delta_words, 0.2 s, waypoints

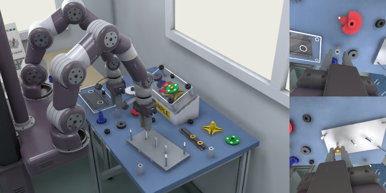R -37 911 1207, 1 100 0, 64 0 -77, 23. L -170 927 1398, 1 100 0, 51 0 -86, 34. Base. Camera 998, -2 54 84, 100 4 0

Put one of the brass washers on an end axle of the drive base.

R left 1 down 9 close 4 L right 0 tipaway 0 B500500500
